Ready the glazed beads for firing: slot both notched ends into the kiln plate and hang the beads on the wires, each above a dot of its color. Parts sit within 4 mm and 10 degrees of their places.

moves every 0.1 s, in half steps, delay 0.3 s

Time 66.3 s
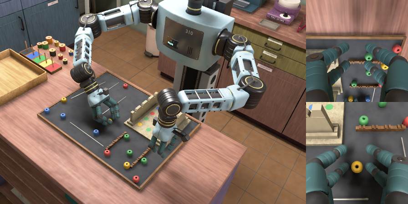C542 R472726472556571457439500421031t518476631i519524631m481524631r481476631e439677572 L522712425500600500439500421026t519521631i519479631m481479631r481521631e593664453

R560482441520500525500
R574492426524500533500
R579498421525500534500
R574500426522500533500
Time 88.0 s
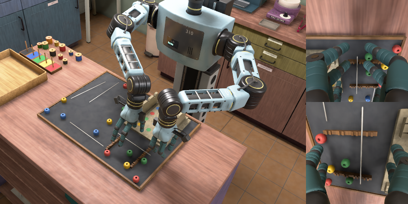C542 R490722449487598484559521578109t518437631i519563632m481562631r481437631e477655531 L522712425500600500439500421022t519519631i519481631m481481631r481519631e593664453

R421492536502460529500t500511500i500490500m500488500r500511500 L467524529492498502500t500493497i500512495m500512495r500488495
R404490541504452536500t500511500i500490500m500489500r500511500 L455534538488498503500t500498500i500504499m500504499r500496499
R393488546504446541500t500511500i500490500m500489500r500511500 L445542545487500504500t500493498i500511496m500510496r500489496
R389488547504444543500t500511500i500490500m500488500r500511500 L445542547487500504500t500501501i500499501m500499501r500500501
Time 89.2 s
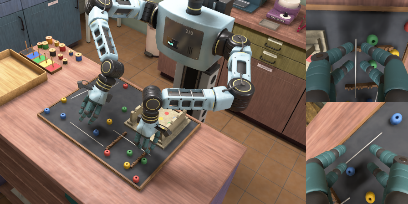C542 R444717467454580461468526591035t519476631i519527631m481526631r481474631e450642556 L508723436498599489440490421011t519514631i519486631m481486631r481513631e585668454

R416506541503450539500t500499500i500499500m500501500r500499500e453544587
R433514534502456535500t500499500e463550573
R455520526502464529500m500502501
R473524516500472521500
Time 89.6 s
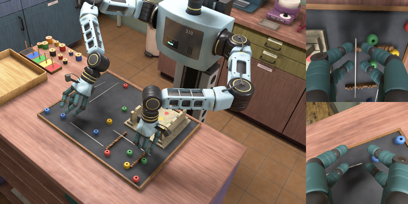C542 R427716474450569447436512576029t519478630i519523631m481523630r481477630e440647572 L508723436498599489440490421012t519514631i519486631m481486631r481514631e585668454

R488520508500480515500
R497518503500488508500e495520510
R501510502499494504500
hold
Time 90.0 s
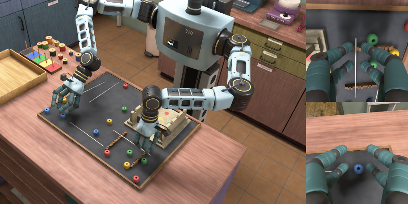C542 R420720477452563439422502563031t519476631i519524631m481525631r481476631e437653580 L508723436498599489440490421012t519514631i519486631m481486631r481514631e585668454

hold
hold
hold
hold
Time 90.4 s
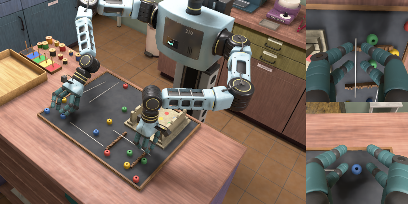C542 R420721477452562437421500561031t519476631i519524631m481525631r481476631e436655580 L508723436498599489440490421012t519514631i519486631m481486631r481514631e585668454

L504500501
R502500499
L504500499
hold
R502498501
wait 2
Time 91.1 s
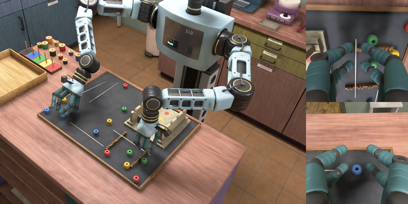C542 R420721477452562437421500561031t519476631i519524631m481525631r481476631e437655580 L508724436498599489440490421012t519514631i519486631m481486631r481514631e586668454

L503504503496500501500
R502500501 L503510503495500504500
R502506501 L503518503492502507500
R502514501 L501524504492502507500
R502524501 L501526502
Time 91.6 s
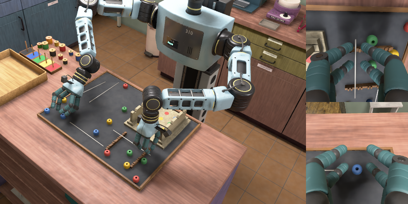C542 R420721477452562437421500561031t519476631i519524631m481525631r481476631e437655580 L508724436497599487440488421012t519514631i519486631m481486631r481514631e586668454

R502530501 L502524501497500503500
R502528501 L502518501
R502522501 L502512501
hold
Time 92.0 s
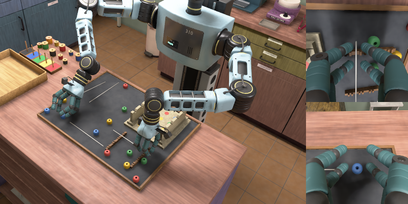C542 R420725477452561437421500561031t519476631i519524631m481525631r481476631e436657579 L508728436494598484439484422012t519514631i519486631m481486631r481514631e588670454

hold
hold
hold
Rt500505500i500496500m500495500r500504500 Lt500495500i500505500m500505500r500495500
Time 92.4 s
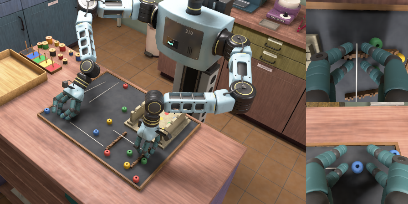C542 R420728477452562437421500561031t519476631i519524631m481525631r481476631e436658579 L508730436494598484440483422012t519514631i519486631m481486631r481514631e588671454

hold
Rt500505500i500496500m500495500r500504500 Lt500495500i500505500m500505500r500495500
Rt500504500i500496500m500495500r500504500 Lt500495500i500505500m500505500r500494500
Ri500496500r500504500 Lt500495500i500505500m500505500r500495500
Rt500501500i500499500r500501500 Lt500498499i500503499m500503499r500497499
Rt500504499i500494499m500494498r500505499 Lt500497497i500507496m500507496r500494496
